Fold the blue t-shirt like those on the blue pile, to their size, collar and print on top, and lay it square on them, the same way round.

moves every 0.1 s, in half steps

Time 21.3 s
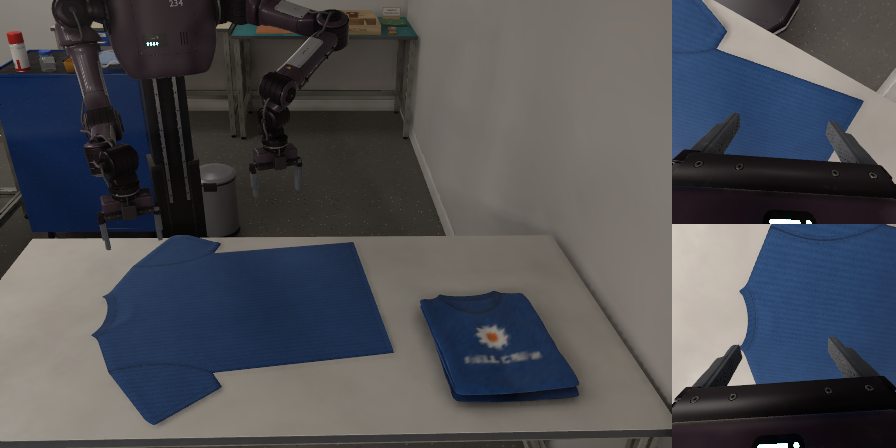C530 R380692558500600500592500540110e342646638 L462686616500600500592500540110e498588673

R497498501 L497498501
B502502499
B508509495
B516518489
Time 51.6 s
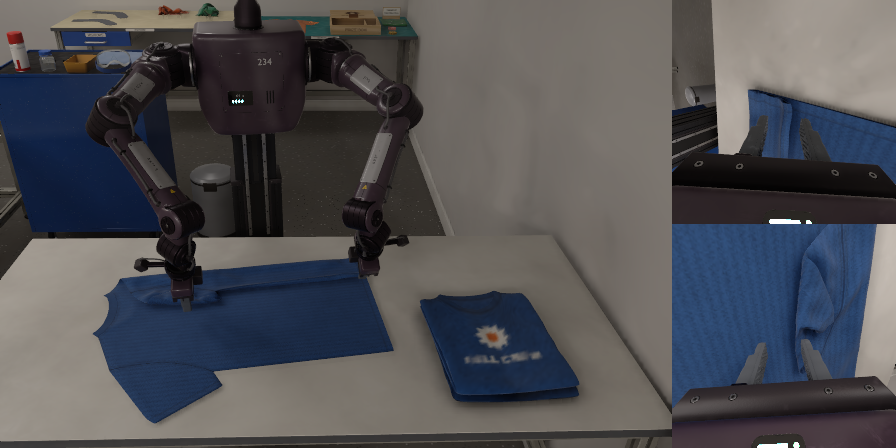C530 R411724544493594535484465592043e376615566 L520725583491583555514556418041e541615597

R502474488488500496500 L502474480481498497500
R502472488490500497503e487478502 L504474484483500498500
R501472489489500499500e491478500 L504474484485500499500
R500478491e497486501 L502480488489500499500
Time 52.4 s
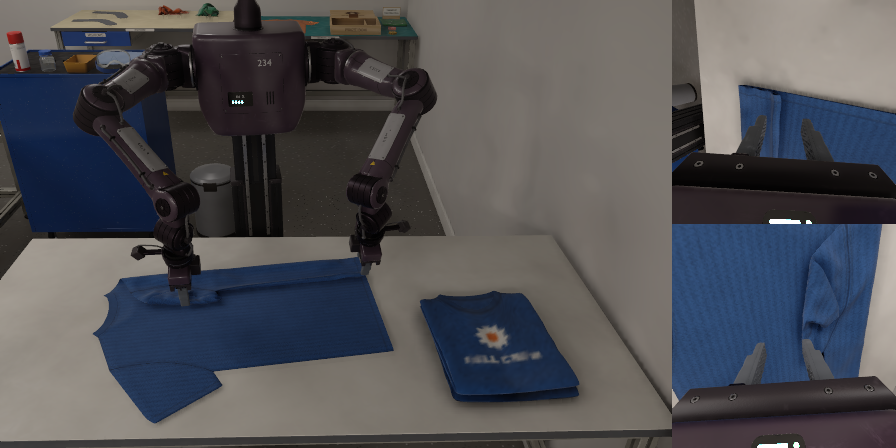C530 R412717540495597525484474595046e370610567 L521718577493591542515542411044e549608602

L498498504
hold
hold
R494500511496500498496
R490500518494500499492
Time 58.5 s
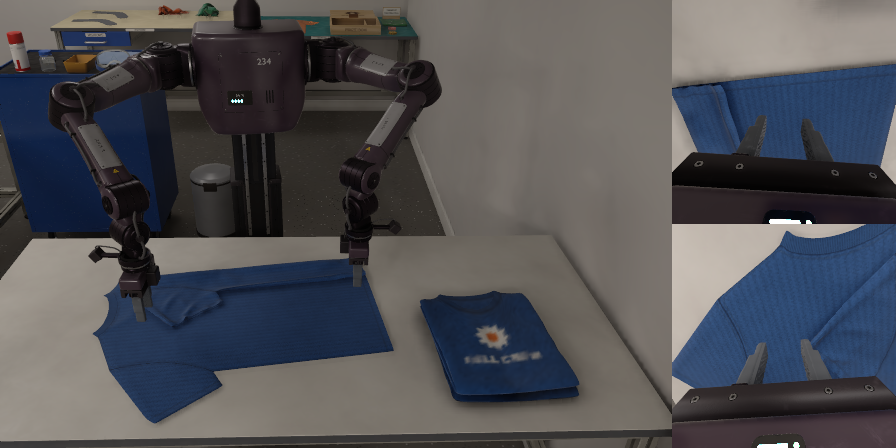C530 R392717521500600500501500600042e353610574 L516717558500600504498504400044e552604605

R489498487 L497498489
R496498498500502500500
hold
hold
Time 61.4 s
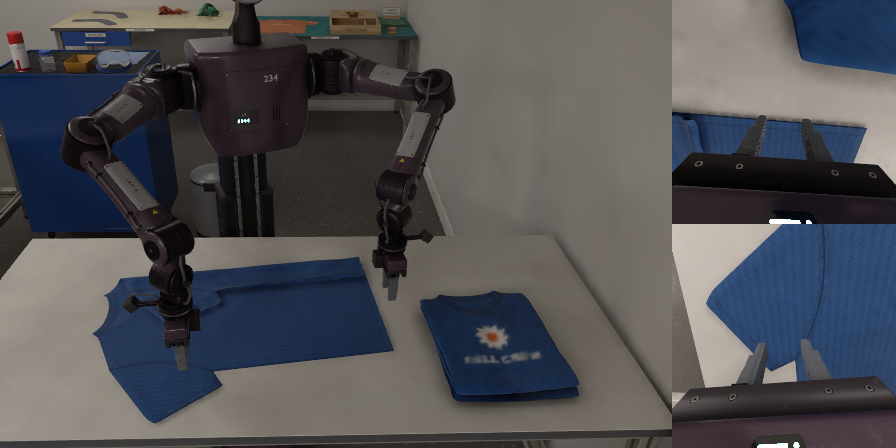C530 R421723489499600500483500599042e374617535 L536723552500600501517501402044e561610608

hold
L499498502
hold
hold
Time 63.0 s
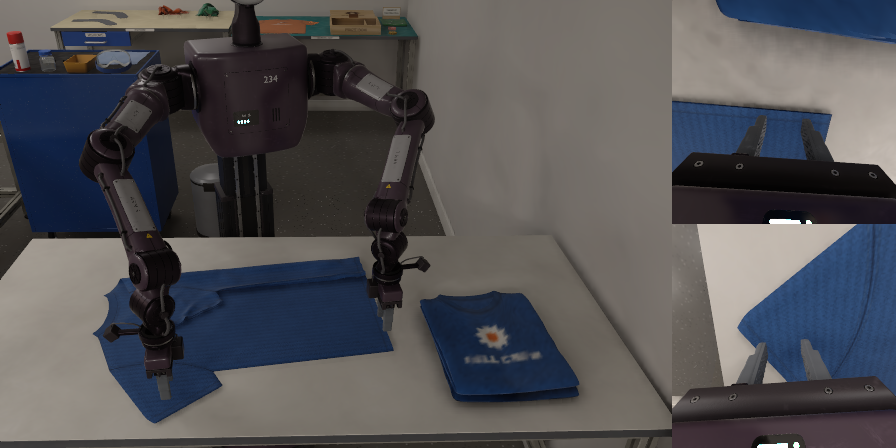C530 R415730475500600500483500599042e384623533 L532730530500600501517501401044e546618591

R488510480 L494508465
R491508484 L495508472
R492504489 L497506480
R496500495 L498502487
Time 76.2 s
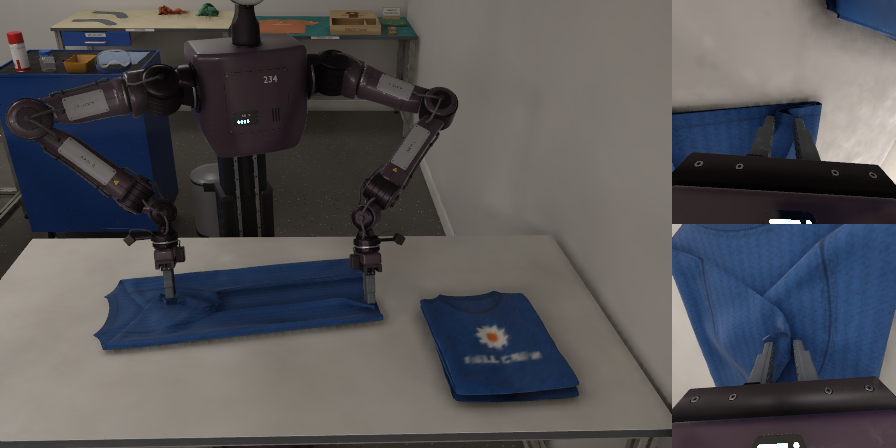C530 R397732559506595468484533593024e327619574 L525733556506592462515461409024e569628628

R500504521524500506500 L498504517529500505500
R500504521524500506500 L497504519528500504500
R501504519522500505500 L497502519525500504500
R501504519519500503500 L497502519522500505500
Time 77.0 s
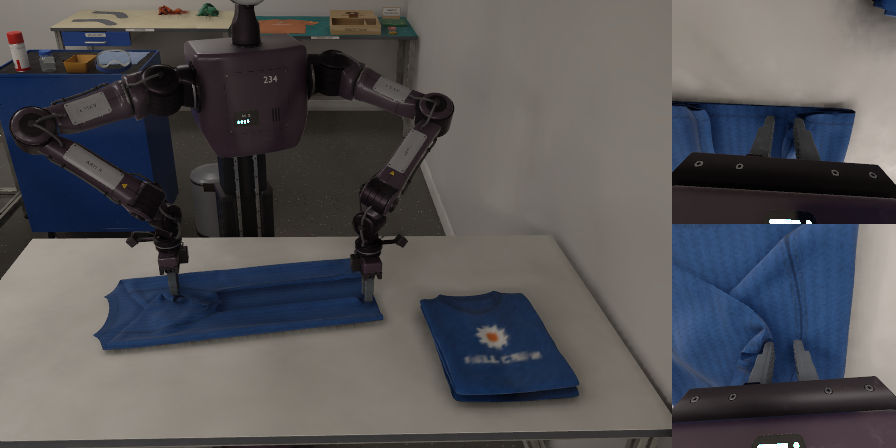C530 R397734567501600496483504598024e332623567 L523735563501600495517495402024e565629617

R503500524512500502500 L498500521514500503500
R503500524 L497498523508500502500e498494492
R502498526 L496498525
R501498528 L495498527
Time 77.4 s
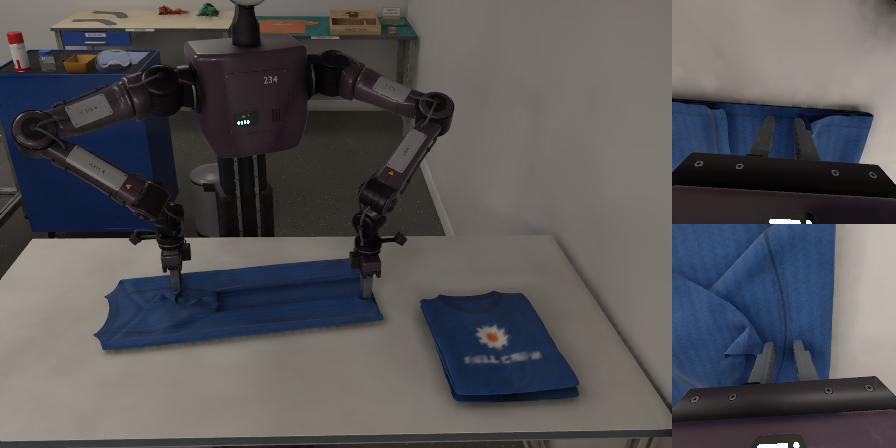C530 R398734572500600500483500599024e333624566 L523734568500600500517500401024e565628617

R502498526 L496498525
R503498520 L497498519
R506496515500500500503 L500498513500500500503
R506488510 L500492509
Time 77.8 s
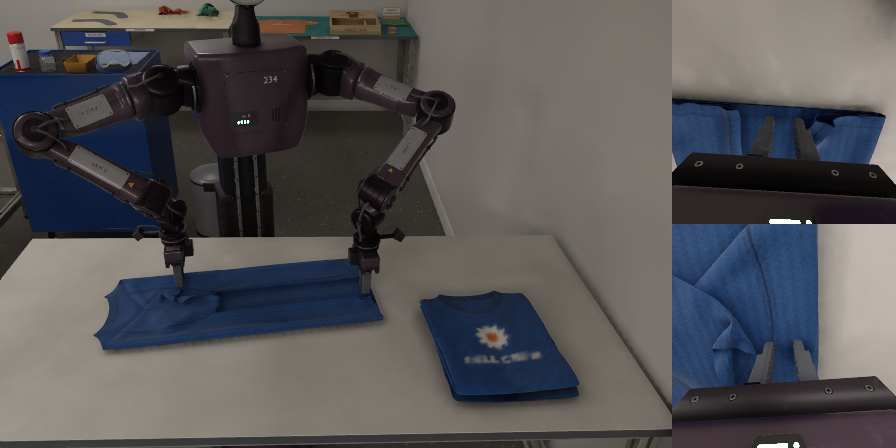C530 R399733576500600500483500599024e333625566 L522734572500600500517500401024e566628619

R505480507 L499484506
R503474506 L499474506
R503468506 L500468504
R504462505 L501464503
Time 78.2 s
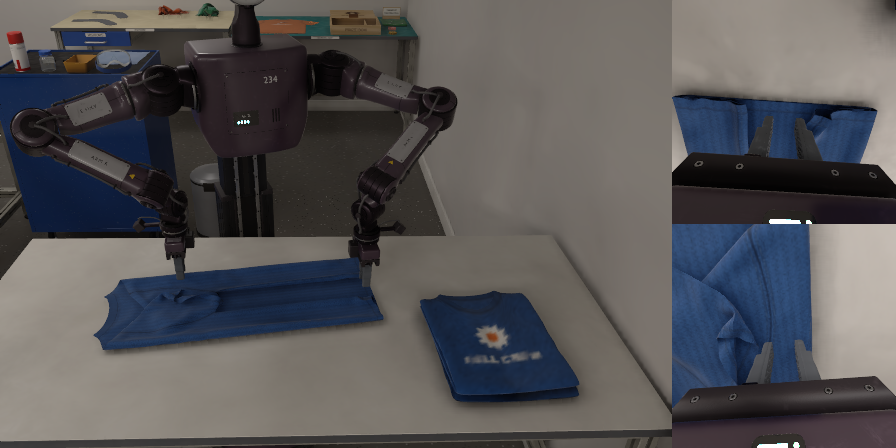C530 R400727577500600500483500599027e332623566 L522728572500600500517500401027e567626621

R504460505 L500464504
R503476504 L500478504500500500503
R501492503502500501503e500510504 L499492502
Re498514508
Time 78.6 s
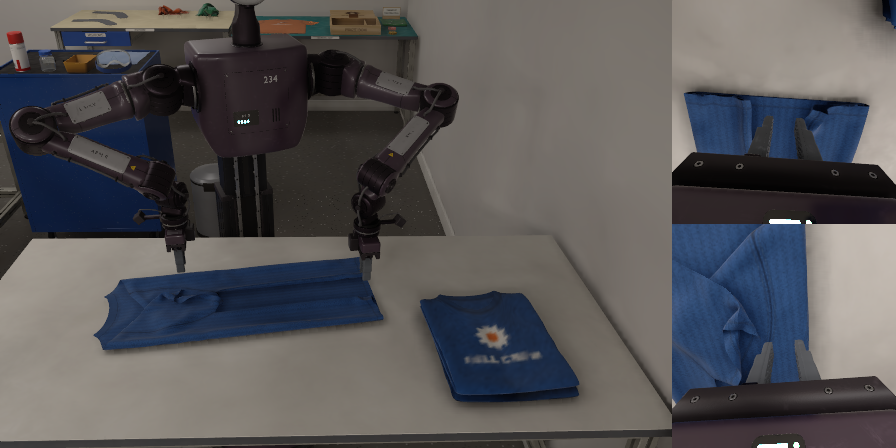C530 R400722577500600501483499599027e332623567 L522724573500600500517500401027e568624622

R499500502500500500500
R500500500e498510508
Re497512510
Re497512510
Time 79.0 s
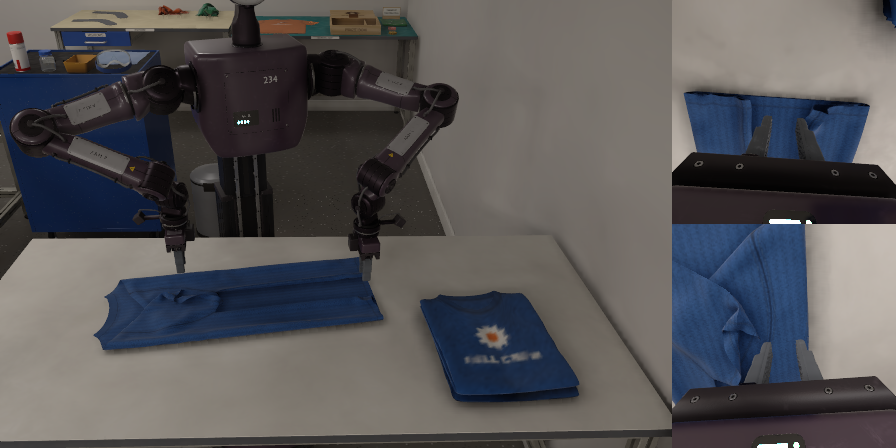C530 R400722577500600500483500599030e331625569 L522724573500600500517500401030e568624622

hold
Re498510508
Re498514512
R500488504 L501488503
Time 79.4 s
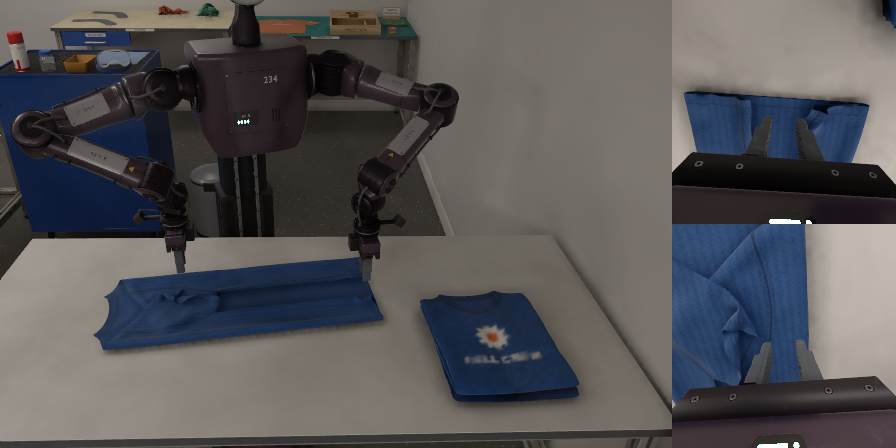C530 R400722577500600500483500599030e330627571 L522724573500600500517500401030e568624622

R503468504e500506504 L501472503
R502468501e499508506 L499470502
hold
R499498502
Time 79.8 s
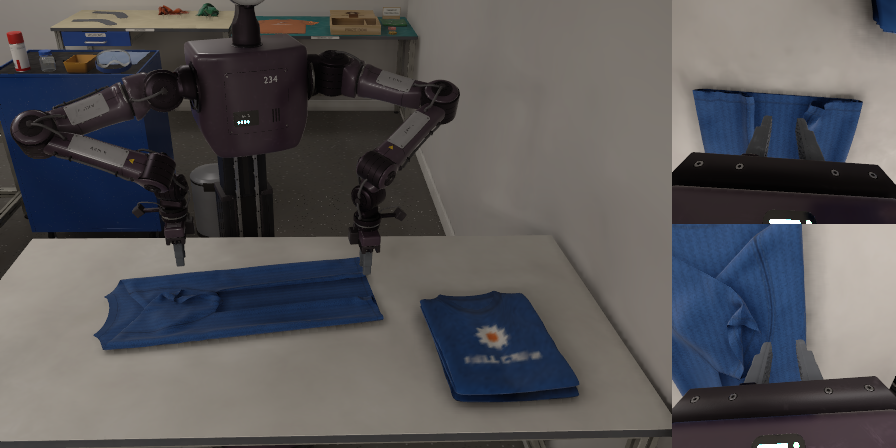C530 R401717577500600500483500599030e329627573 L522720573500600500517500401030e568622623

hold
hold
B500504496
B499514485
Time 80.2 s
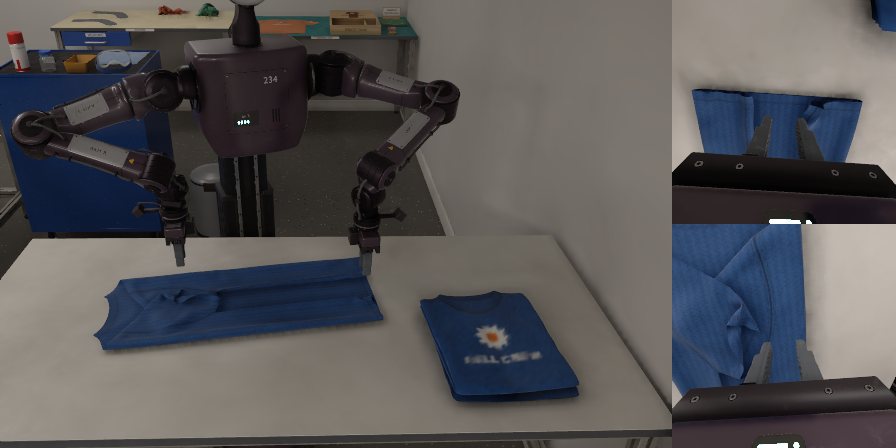C530 R401718578500600500484500599030e330627573 L522720572500600500516500401030e569622622

L503500504500500500500 B497527471
B497539459
L508500507 B497549450
B497555443
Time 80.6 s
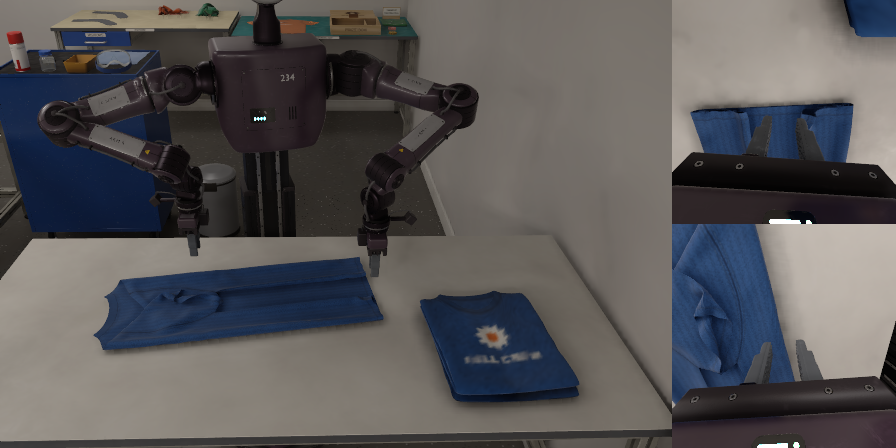C530 R409717592500600500497500600030e337628593 L529720570500600500502500400030e580622614

B497557440
B497555441
B497551446
B497543454
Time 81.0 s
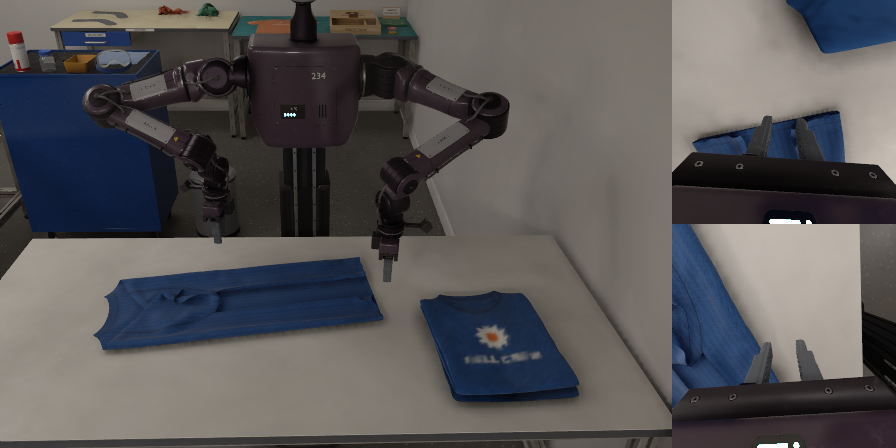C530 R423717607500600500515500599030e352627622 L537720565500600500485500401030e594622599

B498533465
B499520478
hold
hold
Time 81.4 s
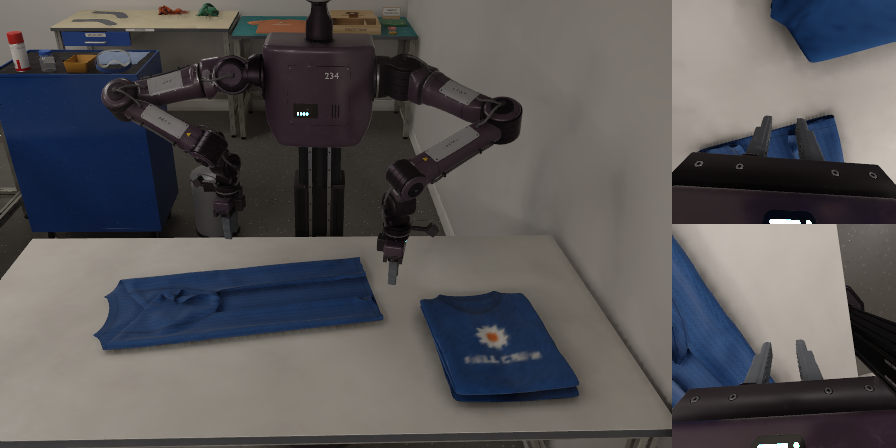C530 R428717611500600500520500598030e359627633 L539720563500600500480500402030e600622591

hold
hold
hold
hold
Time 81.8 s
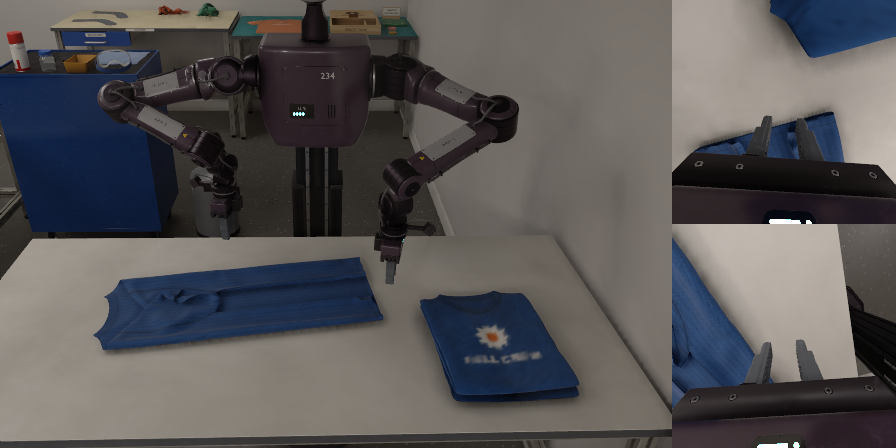C530 R427718611500600500520500598030e359627633 L538720563500600500480500402030e599622592

hold
hold
hold
R506500501500498500500 L497500501
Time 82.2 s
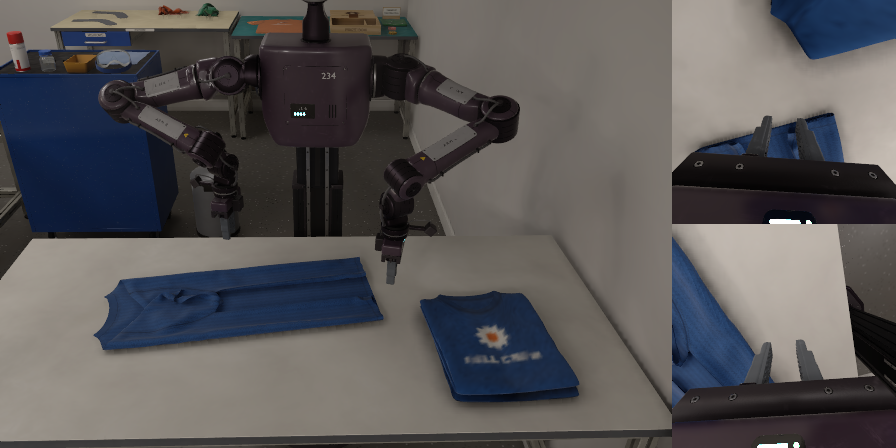C530 R427718611500600500520500598030e359627633 L538720563500600500480500402030e600622592

R516498500500496500503 L498500499500498500500
R524498497500496500500 L499502497500496500500
R530500496500496500500e522550471 L497504496500496500503
R537500495500494500500e526546453 L496504495500496500500
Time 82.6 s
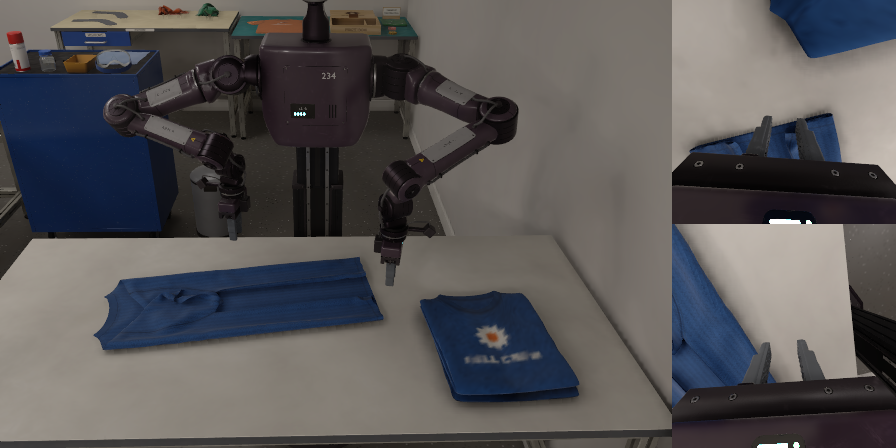C530 R433717610501600500517500599033e362636629 L538720562500600500482500402030e599622591

R540500494500492500503e526526430 L496502495500494500504
R542500493500492500500e531508412 L494504494500494500500
R545500493500492500500e542500402 L492504493500494500500
R551500494500490500500e554498395 L492504493500494500500
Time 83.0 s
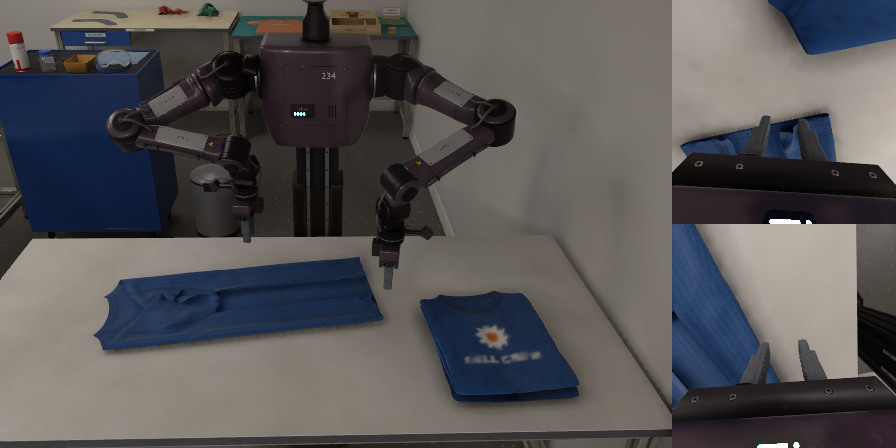C530 R443718608501600500510500599036e369639611 L536722560500600501487501401034e597623589

R558500493500488500500e567496393 L493506492500492500500
R566500492499488502504e583496393 L491508491497492501503
R573500492499488502500e595496399 L491508491497492501500
R579500493500486500503e599492413 L491508491500490500500
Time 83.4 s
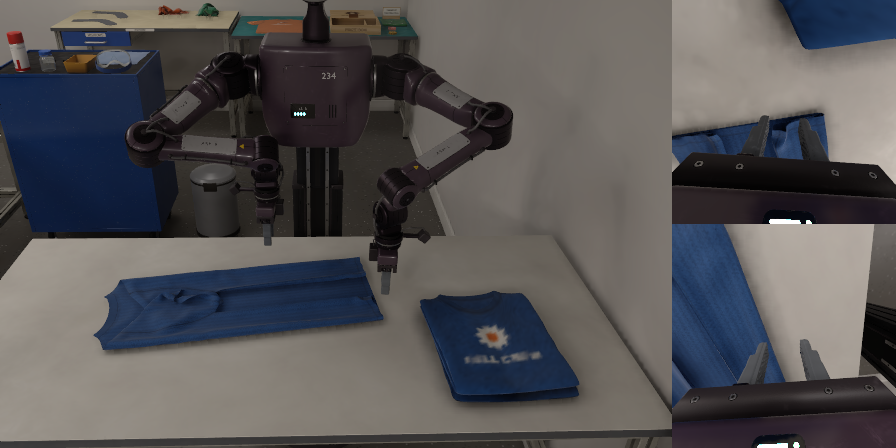C530 R458718606500600500500500600043e387638588 L534724557500600500493500400037e595624588

R581502494501486498500e602480425 L490506490500490500500
R581502494500486500503e607470433 L488506489500490500504
R583502495500486500500e611460442 L488508489500490500500
R584504496500486500500e612454453 L490508490500490500500
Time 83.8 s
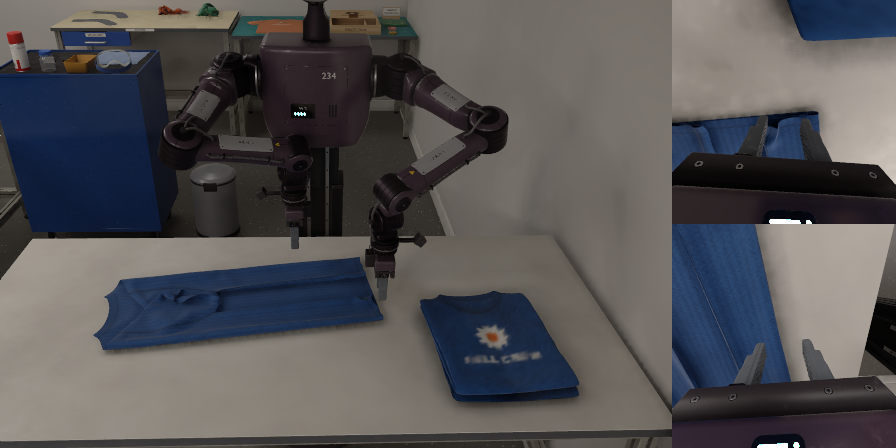C530 R476719604500600500490500599046e412632572 L532726554500600500501500400041e592626586

R583504495500486500500e607454467 L490508490500490500500
R580504495501488498500e599454481 L487506491500490500503
R575508495e591462492 L489506492498492499500
R574514494499498497503e574488502 L489506492498492499500
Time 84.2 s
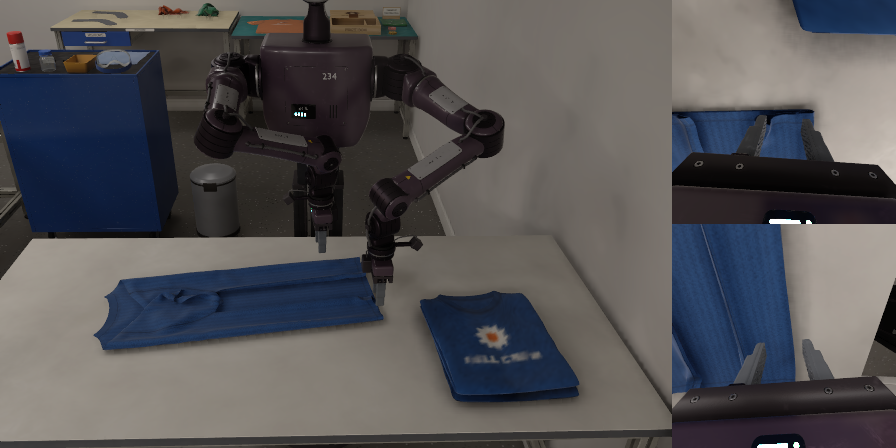C530 R494721602500600500483500599046e435623567 L529727552500600500508500400044e589627584

R570518497e561510508 L489506492500492500500
R564520499500500500500 L489504492500492500503
R557522499 L490504493500494500500
R552522501 L492504493500494500500
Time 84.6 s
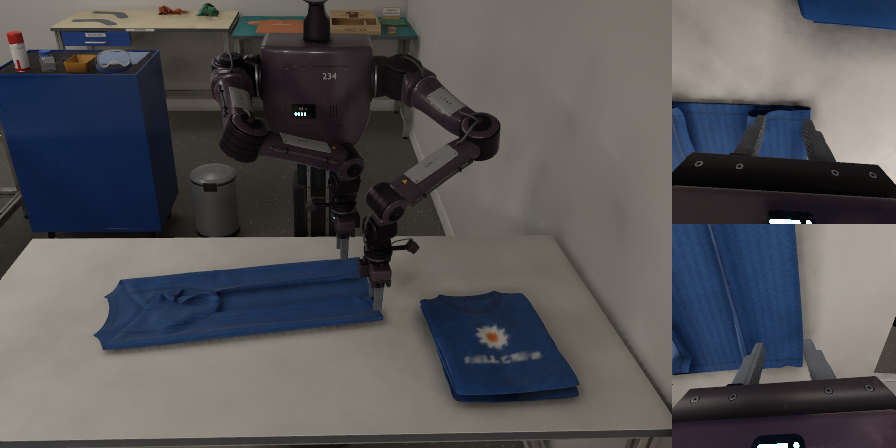C530 R509726601499600500483500599049e449626569 L528729550500600500514500401047e586629582

R544518499 L493502496
R536514501 L493502496498496499500
R527512501 L495502497
R518508501 L496500500500498500500
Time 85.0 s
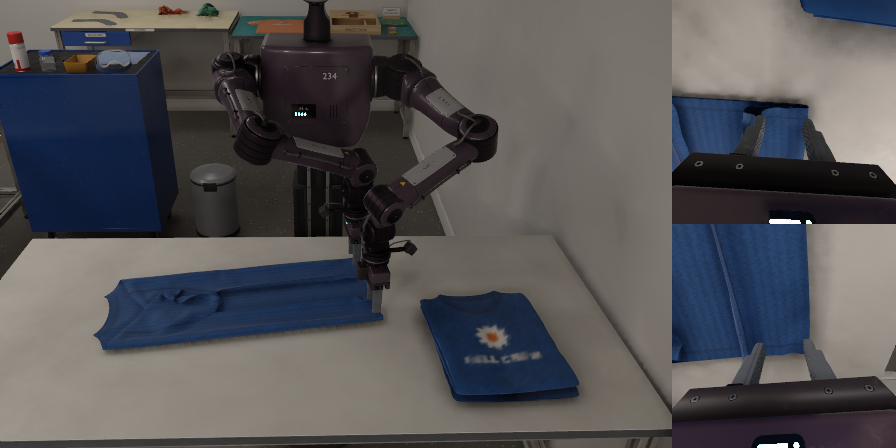C530 R516730601499600500483500599049e456629572 L527730549500600500516500401047e585629581

hold
hold
hold
hold
hold
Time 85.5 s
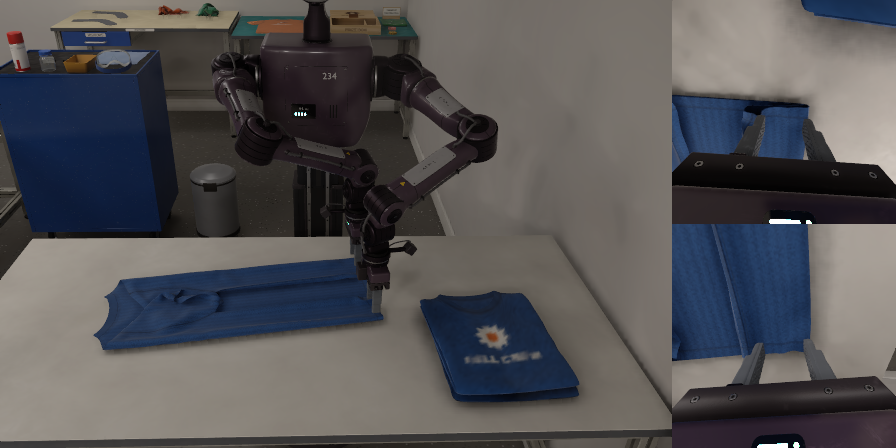C530 R517730601500600500483500599049e457629572 L527730549500600500517500401047e585630581

hold
R496498503 L496498503
hold
R497500501
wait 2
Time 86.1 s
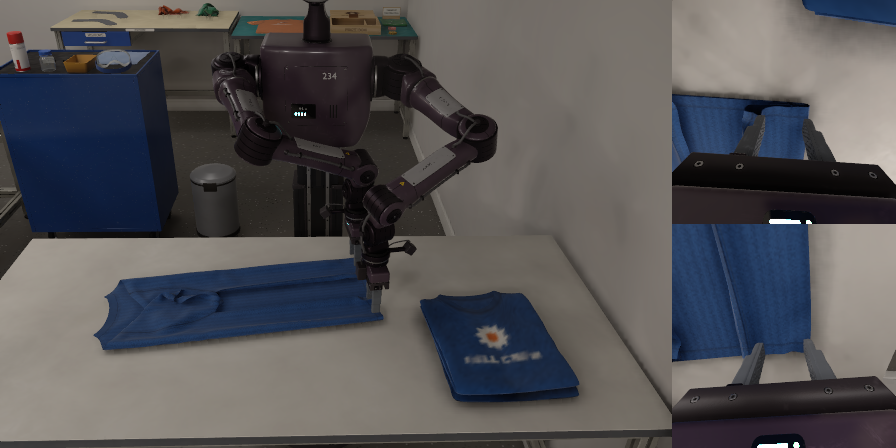C530 R517730600500600500483500599049e457629572 L526730549500600500517500401047e585630581

L499500502
R498502504 L499504502
R498506504 L497506501
R498510504 L496508503
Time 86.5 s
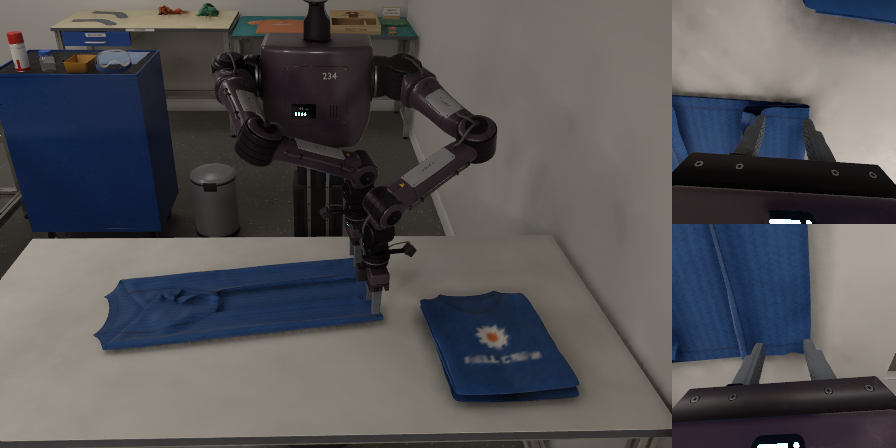C530 R517731601500600500483500599049e457630573 L526731549500600500517500401047e584630581

R497512501 L496510503
R496512503 L497512501
R498512504 L497512501
R498512504 L496512503
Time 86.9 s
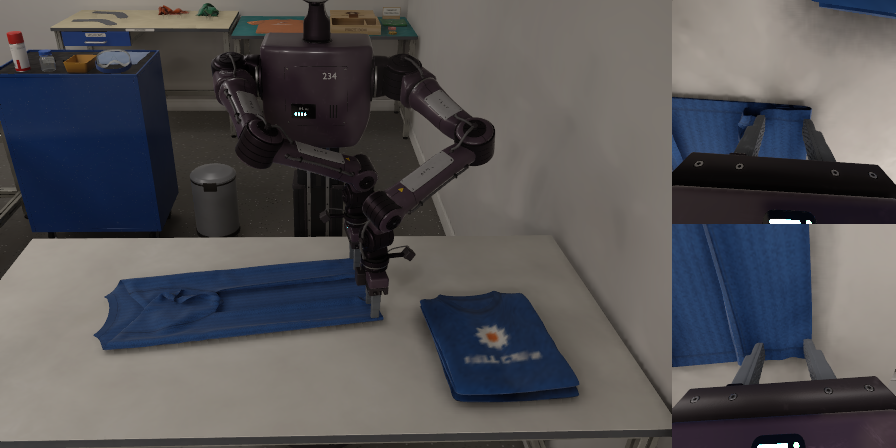C530 R516734601500600500483500599049e457632573 L526734549500600500517500401047e584632581

R499512502e492518502 L496512503
R499510502500500500497e488528505 L496510503
R498508504500500500509e492516502 L498508504
R496506503 L499504502
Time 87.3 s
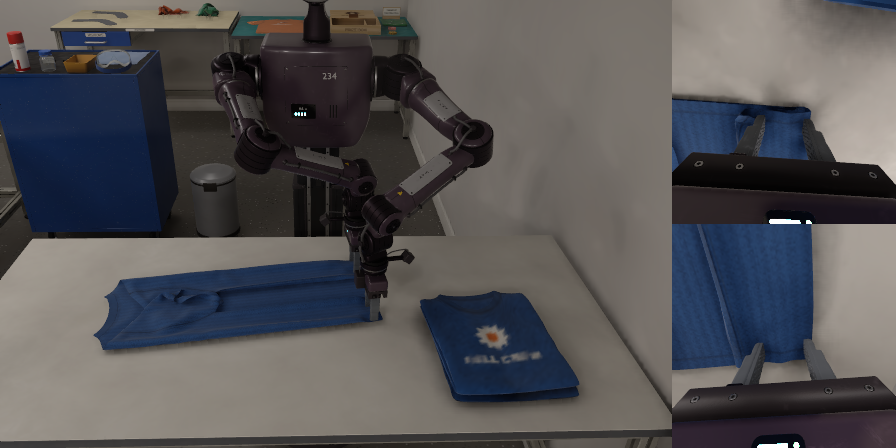C530 R517736601500600500483500598049e456636574 L526736549500600500517500401047e583633581

L499504502
R498502504500500500490
hold
hold
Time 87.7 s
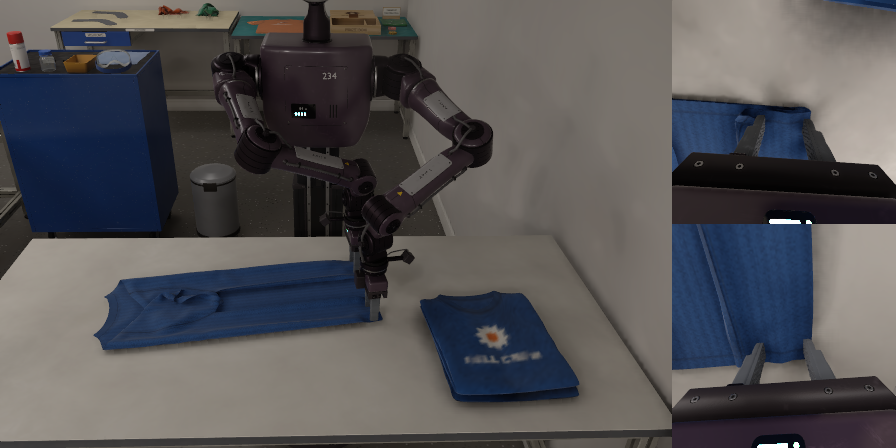C530 R517736601500600499483501599043e456636574 L526736549500600500517500401047e583633581

hold
R497502501500500500510
hold
hold
hold
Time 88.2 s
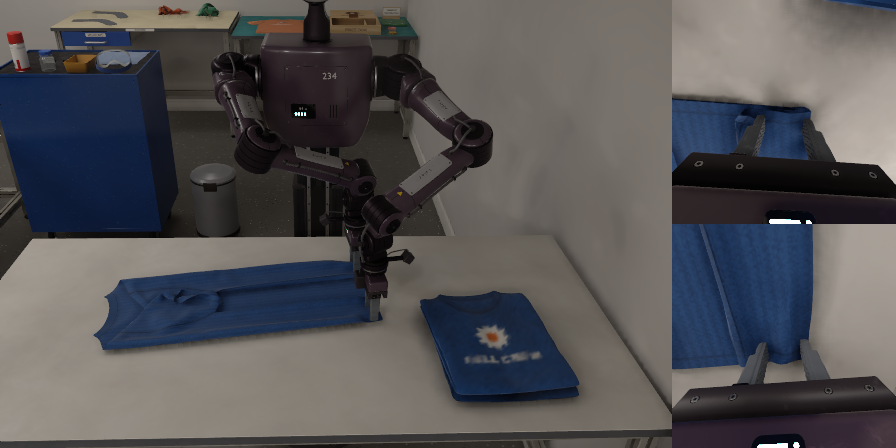C530 R517736601500600499483501599047e456636574 L526736549500600500517500401047e583633581

R497502501502500501503 L498502504498500499496
R499502497502500501490 L499502506498500499491
R498502495 L498504508
R498502495500500500490 L497504510500500500490
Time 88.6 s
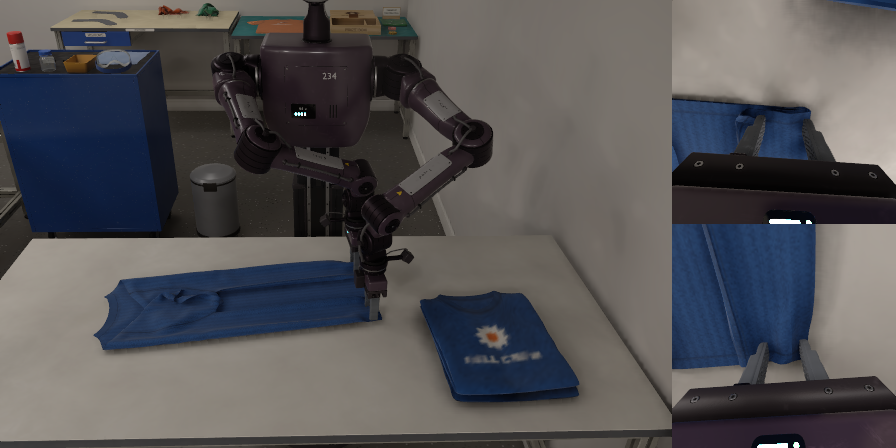C530 R517736600500600500483500598038e456635574 L525736549500600500517500401046e583633581

R498502499500500500495 L499504511
R497502496500500500490 L499504511
R498502495 L500504509
R498502495500500500490 L499502506498498499490
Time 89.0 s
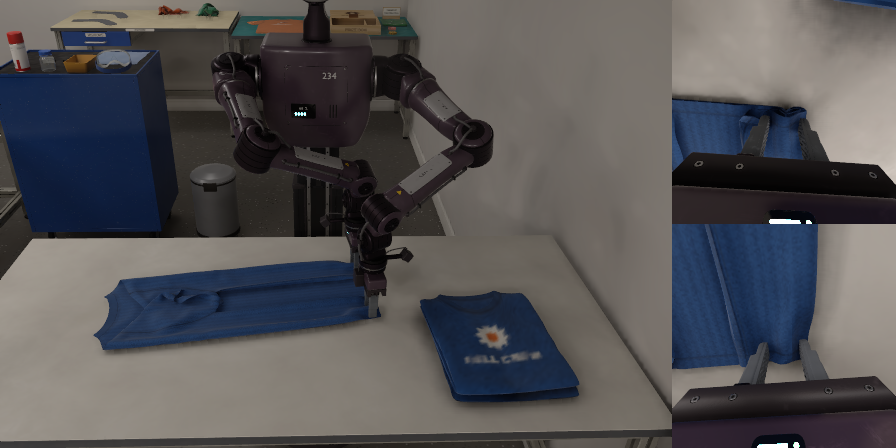C530 R517736599500600500483500598034e455635574 L525736551500600500517500401031e583633581

R498502495 L500504509500500500490
R497502496500500500490 L499504506500500500492
R498502495 L498502508
R500502496500500500496 L498504508498500499494
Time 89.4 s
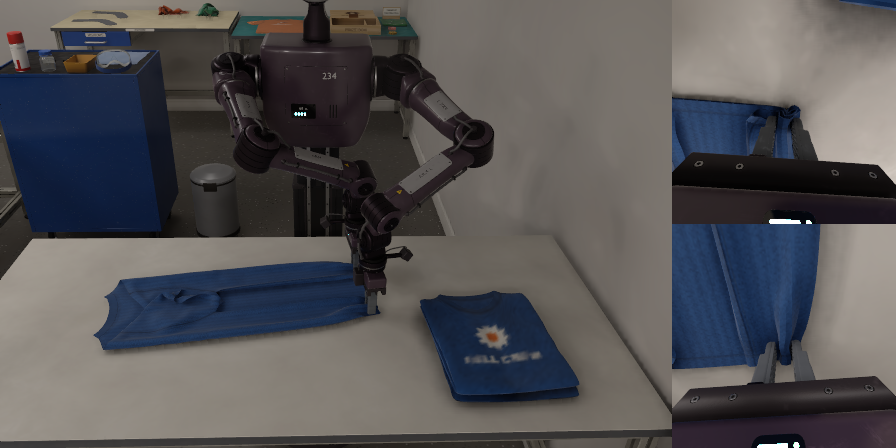C530 R517736598500600499483501598016e455635574 L525736552500600500517500401015e583633582

R498502495 L500504509
R498502495500502500494 L499504511500500500495
R498502495 L499504511
R498504495500500500500 L500504509
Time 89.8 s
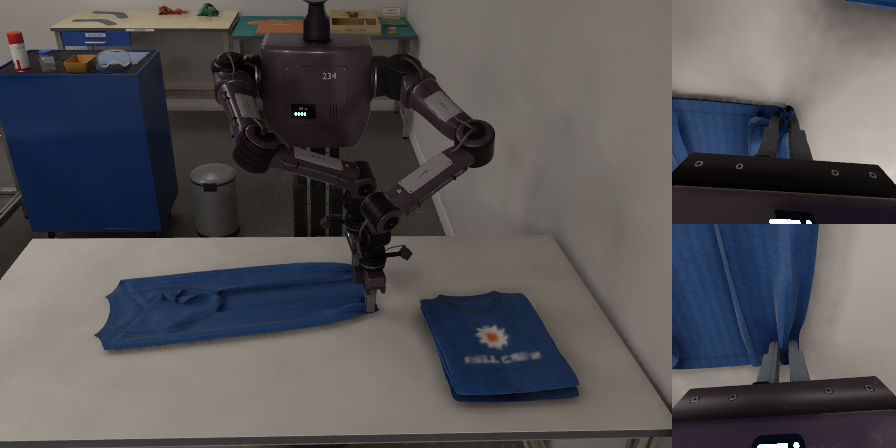C530 R517736597500600500483500599011e455635574 L525736553500600500517500401012e584633582

hold
R498502499
R498502499500500500497 L499504506501500498496
R498502499500500500497
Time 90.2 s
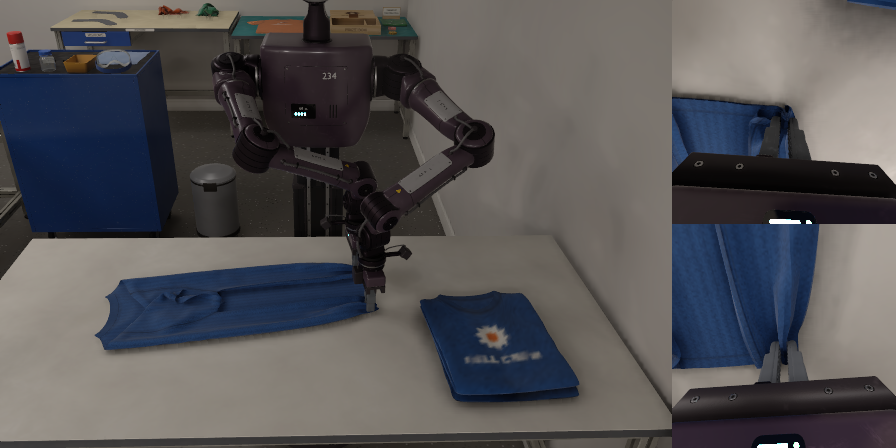C530 R517736596500600500483500599008e455635573 L524736553500600500517500401010e584633582

hold
L500504504500500500495
L500504504500500500495
hold
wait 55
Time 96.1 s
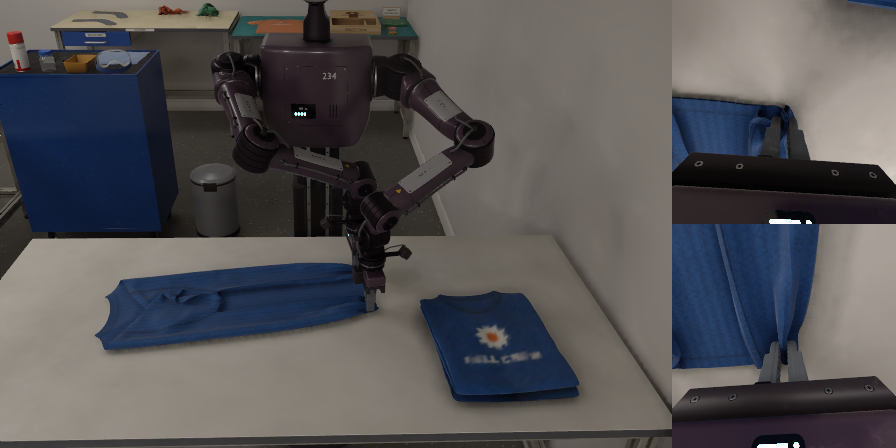C530 R517736596500600500483500599008e455635573 L524736553500600500517500401008e584633582

R496498500 L500498504
R496492500 L498492504
R494484499 L495484502
R491476500 L493476501
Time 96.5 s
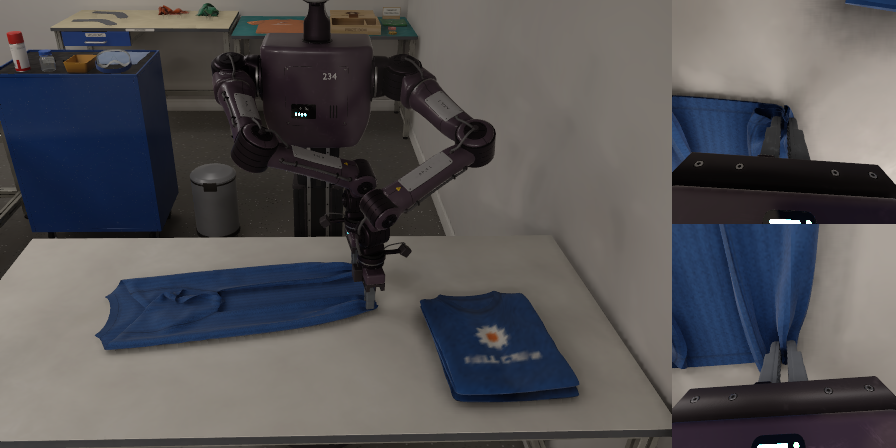C530 R516733596500600500483500599008e454634573 L524734553500600500517500401008e584633582

R487470502 L488470501
R487466502 L487466500
R487464500 L485464499
R482462499 L483460498e491480488
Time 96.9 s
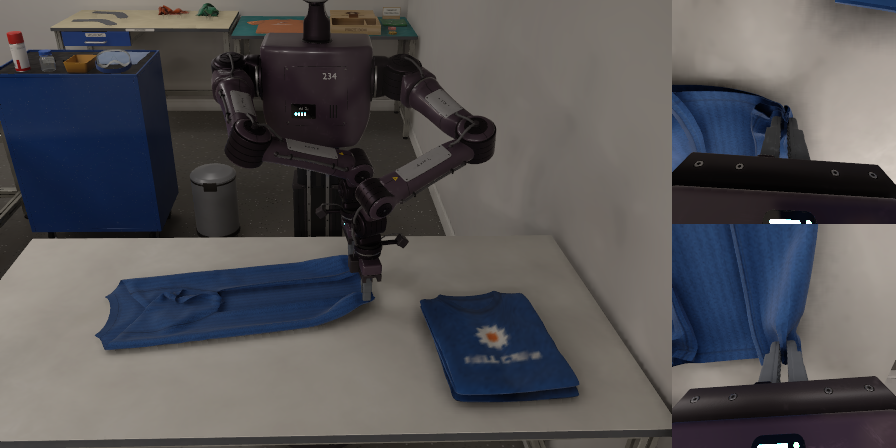C530 R514726596500600500483500599008e451630571 L521726553500600500517500401008e584630581

R479460500 L480458498e487478486
R479460498e486460488 L478458499e484474484
R476460498e489448487 L476460498e483462482
R473460499e481454490 L474460497e477458479
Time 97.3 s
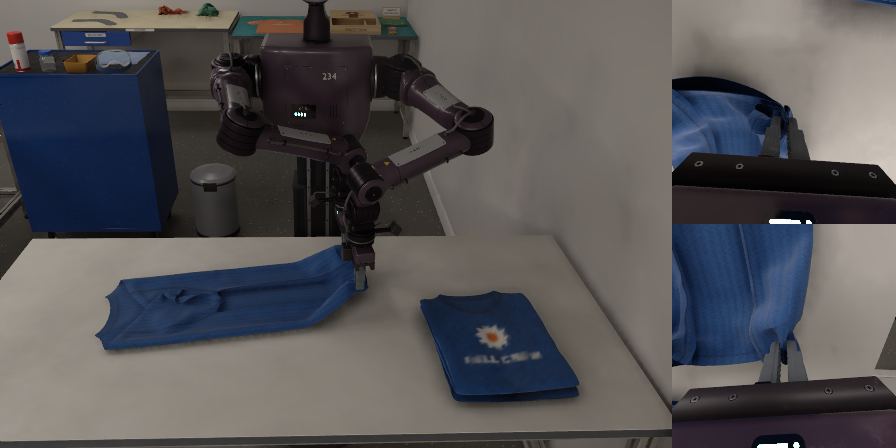C530 R509717595500600500483500599008e447622568 L517717552500600500517500401008e581623577

R471460498e478456490 L470460497e474462481
R470462497e475452491 L470462497e469462481
R471466495e475460496 L470464497e469456481
R470468497e471470495 L470466497e470456484
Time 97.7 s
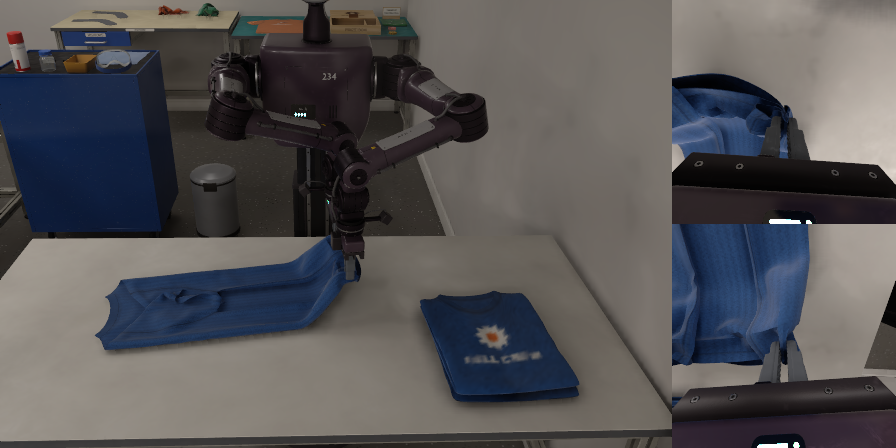C530 R503709594501600500483500599008e442612567 L510709551500600500517500401008e575614574

R470470497e476464498 L471470498e472462489
R472474496e479456500 L472474496e467466489
R476480498e479468500 L476478498e473472492
R479482498 L480480498e476478494
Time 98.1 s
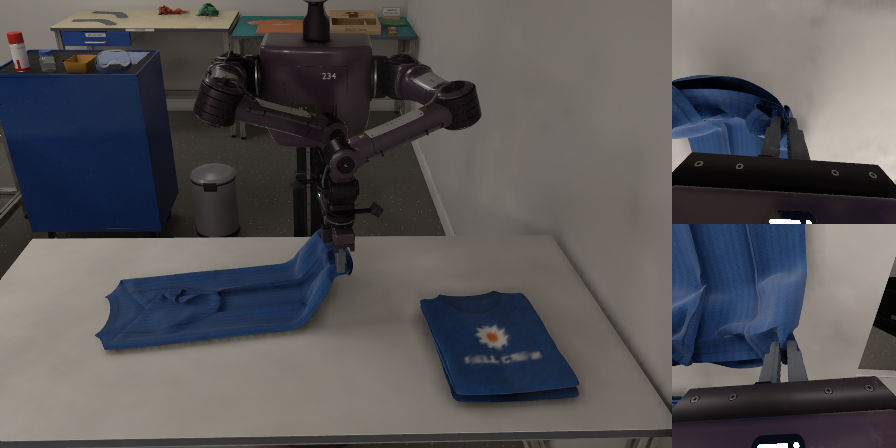C530 R497704593500600500483500599008e437604566 L505704550500600500517500401008e569606571

R484486500 L485486499
R488490501 L488490501
R493494501 L493494501
hold
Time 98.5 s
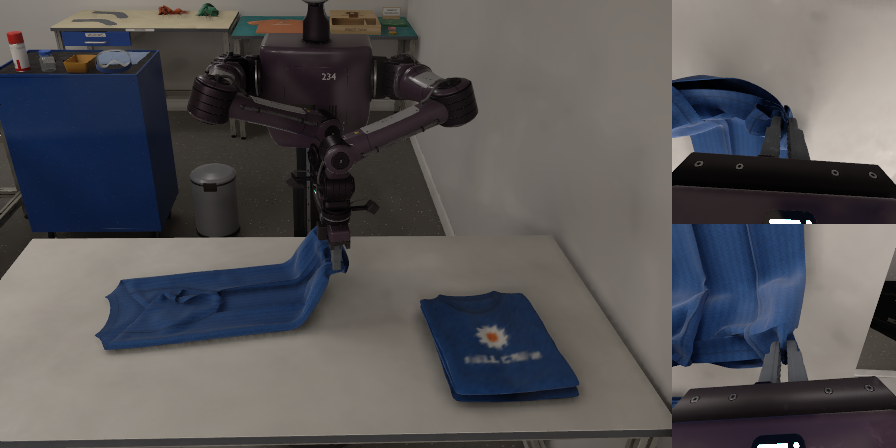C530 R495702593500600500483500599008e434603566 L503702550500600500517500401008e567604571

hold
hold
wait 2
R501500503
hold
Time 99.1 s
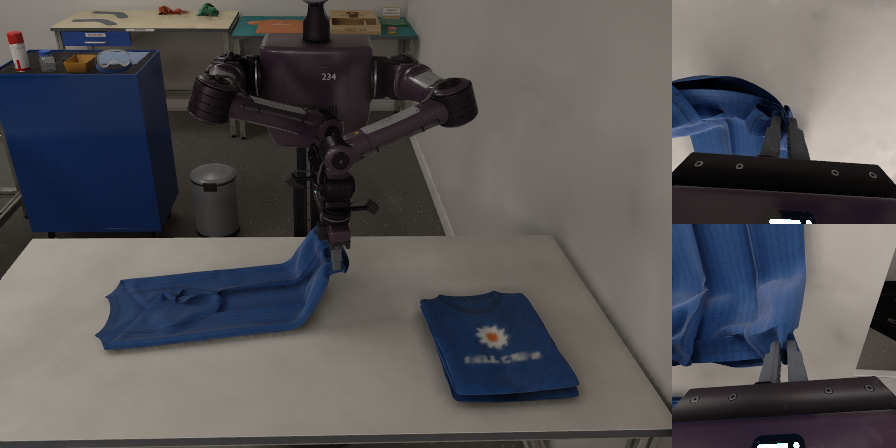C530 R495702593500600500483500599008e434603566 L503702550500600500517500401008e567604571

hold
hold
hold
B501495500
B502487500
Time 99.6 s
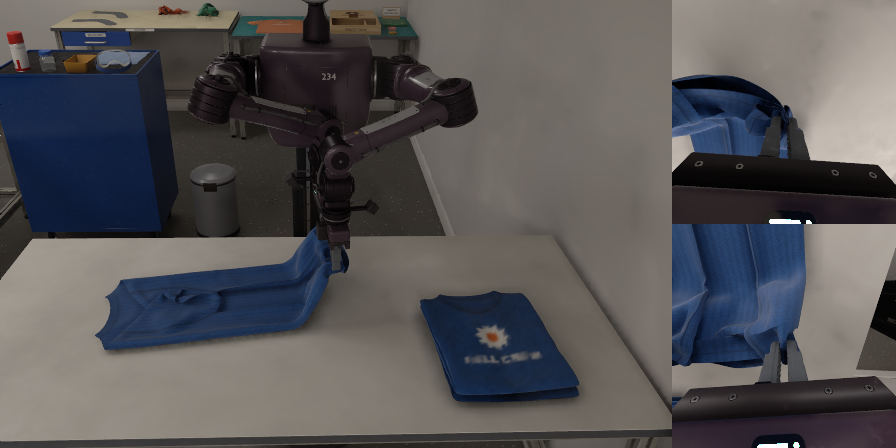C530 R495702593500600500483500599008e433603566 L502702549500600500517500401008e566604571

B504478500
B505470500
B506462500
B508455499
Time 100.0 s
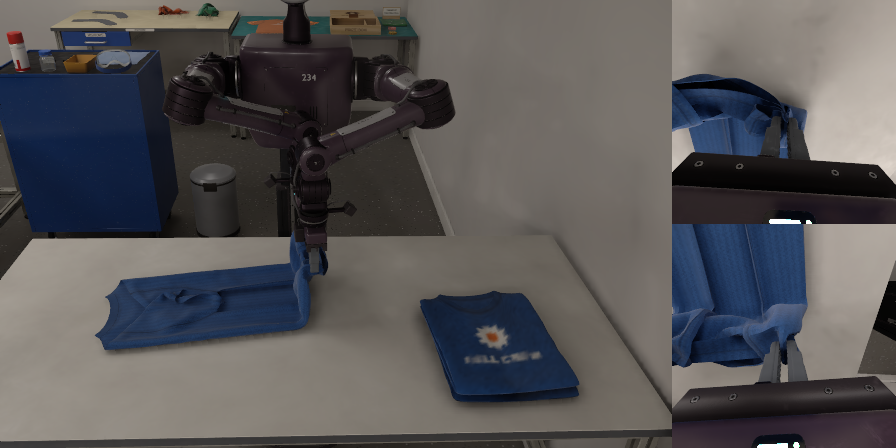C530 R479702590500600500483500599008e420603564 L487702547500600500517500401008e553604568

B509449499
B509444500
B510441500
B511438499
